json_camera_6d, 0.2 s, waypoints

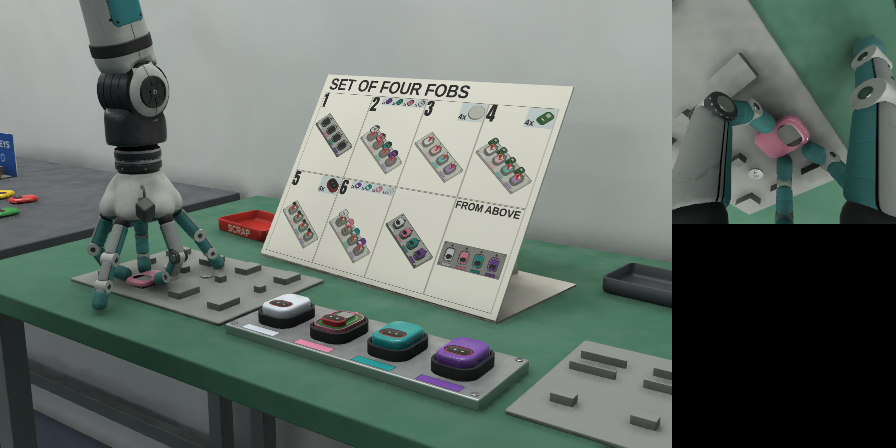R -255 74 1060, 1 97 25, -80 -15 59, 40, tips 0 -28 134, 100 -33 140, 16 23 133, -16 23 134, -100 -33 140. Base. Camera 1138, -1 -97 -24
{"arm": {"position": [-0.255, 0.074, 1.060], "rotation": [-0.605, 0.203, -0.770, -0.796, -0.145, 0.588], "gripper": 0.040, "thumb": [0.000, -0.028, 0.134], "index": [0.100, -0.033, 0.140], "middle": [0.016, 0.023, 0.133], "ring": [-0.016, 0.023, 0.134], "little": [-0.100, -0.033, 0.140]}, "base": [0.000, 0.000, 0.000]}

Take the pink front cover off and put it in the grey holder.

{"arm": {"position": [-0.255, 0.074, 1.060], "rotation": [-0.606, 0.200, -0.770, -0.796, -0.147, 0.587], "gripper": 0.041, "thumb": [0.000, -0.029, 0.134], "index": [0.098, -0.032, 0.140], "middle": [0.016, 0.024, 0.133], "ring": [-0.016, 0.024, 0.134], "little": [-0.098, -0.032, 0.140]}, "base": [0.000, 0.000, 0.000]}
